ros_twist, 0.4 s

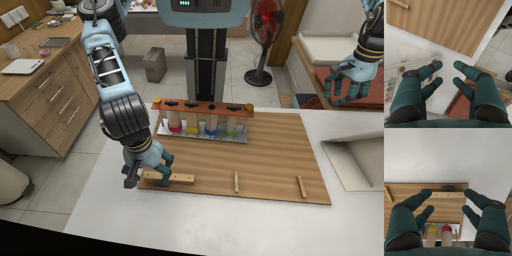R 598 -65 149, -2 0 -100, 7 -100 0, 57, tips 19 -37 131, 19 37 131, -19 37 131, -19 -37 131. L 298 450 201, 0 0 -100, -91 -42 0, 19, tips 19 18 131, 19 -18 131, -19 -18 131, -19 18 131. Base. Camera 816 97 608, -63 -14 -76, -16 99 -4

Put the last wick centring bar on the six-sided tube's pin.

right_twist: {linear: {x: -0.001, y: -0.001, z: -0.020}, angular: {x: 0.00, y: 0.00, z: 0.00}}
right_gripper: {position: 0.058}
right_thumb: {thumb_x: 0.000, thumb_y: 0.000, thumb_z: 0.000}
right_index: {index_x: 0.000, index_y: 0.000, index_z: 0.000}
right_middle: {middle_x: 0.000, middle_y: 0.000, middle_z: 0.000}
right_ring: {ring_x: 0.000, ring_y: 0.000, ring_z: 0.000}
left_twist: {linear: {x: 0.000, y: 0.000, z: 0.001}, angular: {x: 0.00, y: 0.00, z: 0.00}}
left_gripper: {position: 0.019}
left_thumb: {thumb_x: 0.000, thumb_y: 0.000, thumb_z: 0.000}
left_index: {index_x: 0.000, index_y: 0.000, index_z: 0.000}
left_middle: {middle_x: 0.000, middle_y: 0.000, middle_z: 0.000}
left_ring: {ring_x: 0.000, ring_y: 0.000, ring_z: 0.000}
cmd_vel: {linear: {x: 0.000, y: 0.000}, angular: {z: 0.000}}
